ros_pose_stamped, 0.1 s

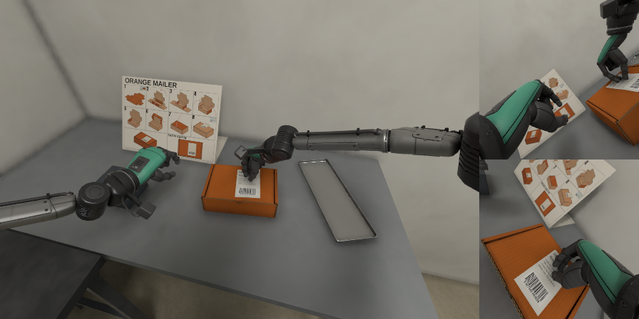R 562 -56 936, -6 11 -99, 95 33 -2, 6, tips 15 36 124, 23 58 125, 6 56 124, -10 40 66, -21 39 60. L 528 164 1012, 58 -27 -77, -68 35 -64, 10, tips 15 -29 125, 15 -65 125, 6 -43 74, -10 -40 66, -21 -39 59. Base. Head -2 40. Camera 94 -4 1423, 75 -3 -66, -4 -100 0
right_pose: {position: {x: 0.5615, y: -0.0557, z: 0.9357}, orientation: {x: -0.580, y: -0.812, z: -0.028, w: 0.056}}
right_gripper: {position: 0.0058}
right_thumb: {thumb_x: 0.0154, thumb_y: 0.0362, thumb_z: 0.1243}
right_index: {index_x: 0.0232, index_y: 0.0575, index_z: 0.1251}
right_middle: {middle_x: 0.0063, middle_y: 0.0564, middle_z: 0.1243}
right_ring: {ring_x: -0.0098, ring_y: 0.0401, ring_z: 0.0660}
right_little: {little_x: -0.0212, little_y: 0.0390, little_z: 0.0599}
left_pose: {position: {x: 0.5284, y: 0.1638, z: 1.0123}, orientation: {x: -0.493, y: 0.801, z: -0.285, w: 0.185}}
left_gripper: {position: 0.0100}
left_thumb: {thumb_x: 0.0155, thumb_y: -0.0290, thumb_z: 0.1248}
left_index: {index_x: 0.0150, index_y: -0.0645, index_z: 0.1253}
left_middle: {middle_x: 0.0065, middle_y: -0.0434, middle_z: 0.0741}
left_ring: {ring_x: -0.0097, ring_y: -0.0401, ring_z: 0.0656}
left_little: {little_x: -0.0211, little_y: -0.0392, little_z: 0.0592}
base: {forward: 0.0000, left: 0.0000, turn_left: 0.000}
head: {pan: -0.042, tilt: 0.700}

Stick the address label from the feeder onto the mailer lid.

right_pose: {position: {x: 0.5607, y: -0.0570, z: 0.9222}, orientation: {x: -0.580, y: -0.812, z: -0.023, w: 0.064}}
right_gripper: {position: 0.0189}
right_thumb: {thumb_x: 0.0155, thumb_y: 0.0366, thumb_z: 0.1243}
right_index: {index_x: 0.0231, index_y: 0.0568, index_z: 0.1249}
right_middle: {middle_x: 0.0082, middle_y: 0.0819, middle_z: 0.1322}
right_little: {little_x: -0.0209, little_y: 0.0390, little_z: 0.0601}
left_pose: {position: {x: 0.5447, y: 0.1884, z: 1.0199}, orientation: {x: -0.483, y: 0.822, z: -0.259, w: 0.155}}
left_gripper: {position: 0.0095}
left_thumb: {thumb_x: 0.0159, thumb_y: -0.0286, thumb_z: 0.1248}
left_index: {index_x: 0.0147, index_y: -0.0639, index_z: 0.1253}
left_middle: {middle_x: 0.0064, middle_y: -0.0431, middle_z: 0.0740}
left_ring: {ring_x: -0.0097, ring_y: -0.0402, ring_z: 0.0657}
left_little: {little_x: -0.0208, little_y: -0.0392, little_z: 0.0592}
base: {forward: -0.0001, left: 0.0001, turn_left: 0.000}
head: {pan: -0.043, tilt: 0.701}
